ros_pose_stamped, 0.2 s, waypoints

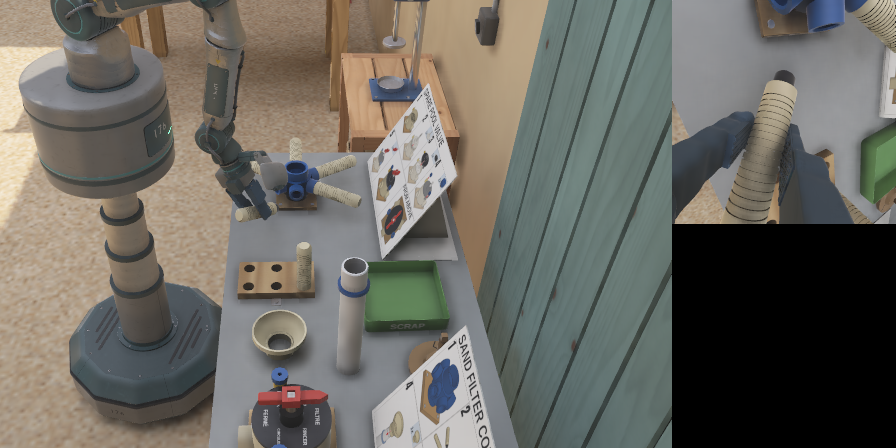R 463 -97 83, 43 4 -90, 89 -20 41, 32. Base. Camera 899 -1351 1192, -15 74 -65, 97 22 3
pose: {position: {x: 0.4631, y: -0.0966, z: 0.0832}, orientation: {x: 0.754, y: 0.618, z: 0.183, w: 0.124}}
gripper: {position: 0.0318}
base: {forward: 0.0000, left: 0.0000, turn_left: 0.000}

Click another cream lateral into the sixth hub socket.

pose: {position: {x: 0.4478, y: -0.0829, z: 0.0801}, orientation: {x: 0.793, y: 0.569, z: 0.208, w: 0.070}}
gripper: {position: 0.0003}
base: {forward: 0.0001, left: -0.0001, turn_left: 0.000}
